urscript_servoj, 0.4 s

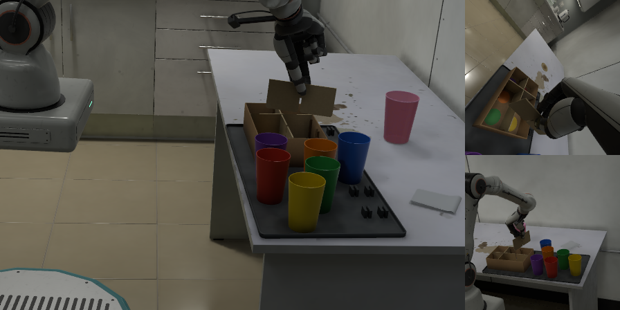R joints 5 22 101 36 56 -140, 678 77 195, 33 -6 -94, 15 99 -1, 0, tips 21 55 176, 34 75 178, 9 76 178, -15 61 80, -31 60 73. Torso joints 472. Camera 452 -1637 739, 4 92 -39, 100 -2 6
servoj([0.0807, 0.3926, 1.7643, 0.6360, 0.9687, -2.4505])
rq_move(255)
set_thumb([0.021, 0.055, 0.176])
set_index([0.034, 0.075, 0.178])
set_middle([0.009, 0.076, 0.178])
set_ring([-0.015, 0.061, 0.080])
set_little([-0.031, 0.060, 0.073])
set_torso([0.472])

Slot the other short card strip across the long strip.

servoj([0.0401, 0.4571, 1.7419, 0.5888, 1.0976, -2.6423])
set_thumb([0.022, 0.062, 0.174])
set_index([0.033, 0.071, 0.177])
set_middle([0.009, 0.073, 0.177])
set_ring([-0.015, 0.061, 0.079])
